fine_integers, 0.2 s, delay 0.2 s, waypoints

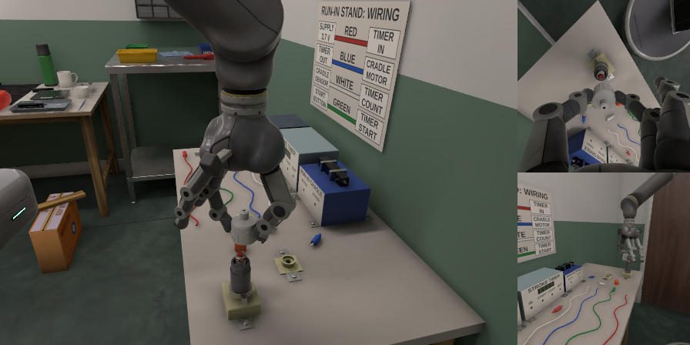R 527 62 919, 0 1 -100, -90 44 0, 32, tips 0 -29 175, 30 94 177, 0 27 178, -30 105 172. Camera 541 -381 1221, 1 90 -44, 100 -1 2
52742,6156,91893,-16678,26593,73,3234,0,-2888,17532,3034,9437,17663,0,2676,17760,-3034,10518,17210

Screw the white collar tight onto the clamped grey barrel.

52228,3456,91635,-17768,25896,91,1820,0,-971,16956,3034,9423,17673,0,-144,16607,-3034,10833,16992
